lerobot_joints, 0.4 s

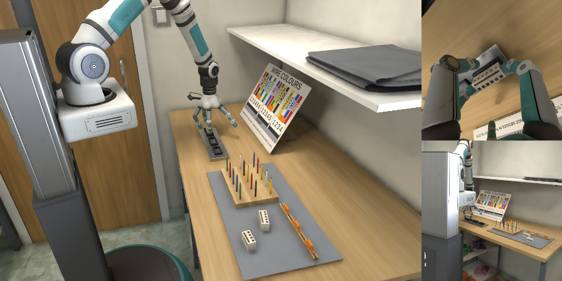R joints -20 47 105 1 28 33, 538 179 60, 0 1 -100, 97 -24 0, 158, tips 0 -49 146, 38 -12 147, 68 94 130, -68 94 130, -38 -12 147. Torso joints 774. Base. Camera 23 -912 630, 37 80 -48, 90 -44 -4
{"j1.pos": -20.3, "j2.pos": 47.2, "j3.pos": 105.1, "j4.pos": 0.8, "j5.pos": 27.5, "j6.pos": 33.4, "grip.pos": 100, "thumb_x.pos": 0.0, "thumb_y.pos": -48.7, "thumb_z.pos": 145.9, "index_x.pos": 37.9, "index_y.pos": -11.8, "index_z.pos": 147.1, "middle_x.pos": 68.1, "middle_y.pos": 93.9, "middle_z.pos": 130.1, "ring_x.pos": -68.1, "ring_y.pos": 93.9, "ring_z.pos": 130.1, "little_x.pos": -37.9, "little_y.pos": -12.0, "little_z.pos": 147.0, "t1.pos": 773.8, "forward.pos": 0.0, "left.pos": 0.0, "turn_left.pos": 0.0}

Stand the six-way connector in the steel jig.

{"j1.pos": -20.3, "j2.pos": 47.8, "j3.pos": 105.1, "j4.pos": 1.1, "j5.pos": 26.8, "j6.pos": 33.0, "grip.pos": 100, "thumb_x.pos": 0.0, "thumb_y.pos": -48.7, "thumb_z.pos": 146.0, "index_x.pos": 30.1, "index_y.pos": -11.4, "index_z.pos": 145.1, "middle_x.pos": 68.9, "middle_y.pos": 95.1, "middle_z.pos": 128.9, "ring_x.pos": -68.8, "ring_y.pos": 95.1, "ring_z.pos": 128.9, "little_x.pos": -30.1, "little_y.pos": -11.6, "little_z.pos": 145.1, "t1.pos": 773.8, "forward.pos": 0.0, "left.pos": 0.0, "turn_left.pos": 0.0}
